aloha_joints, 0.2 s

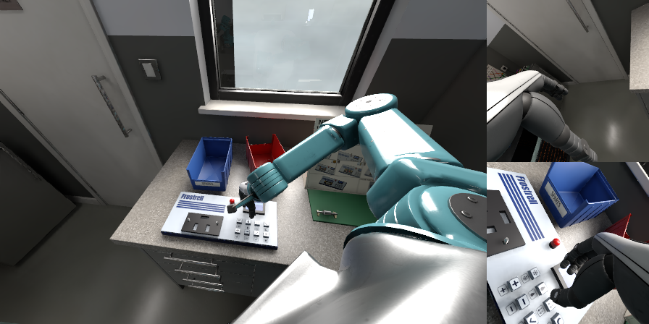R joints 94 61 -118 141 40 -82 109, 341 -250 89, -14 3 -99, 93 -34 -14, 36, tips 15 21 124, 24 72 125, 7 72 125. L joints 72 65 -31 124 74 -104 45, 420 320 352, 0 0 -100, -100 0 0, 96, tips 15 12 123, 21 -106 124, 4 -106 125. Torso joints 411. Base. Head -37 41. Camera 105 -51 565, 60 -45 -66, -60 -80 0
[1.255, 1.138, -0.543, 2.160, 1.290, -1.811, 0.784, 1.00, 0.015, 0.012, 0.123, 0.021, -0.106, 0.124, 0.004, -0.106, 0.125, 1.644, 1.070, -2.065, 2.467, 0.699, -1.431, 1.905, 0.38, 0.015, 0.021, 0.124, 0.024, 0.072, 0.125, 0.007, 0.072, 0.125, 0.411, 0.000, 0.000, 0.000, -0.643, 0.719]

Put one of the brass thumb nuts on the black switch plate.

[1.252, 1.139, -0.544, 2.161, 1.287, -1.809, 0.784, 1.00, 0.015, 0.012, 0.123, 0.021, -0.106, 0.124, 0.004, -0.106, 0.125, 1.694, 1.439, -2.121, 2.509, 0.711, -1.198, 1.439, 0.31, 0.015, 0.024, 0.124, 0.023, 0.070, 0.125, 0.007, 0.070, 0.125, 0.411, 0.000, 0.000, 0.000, -0.643, 0.719]
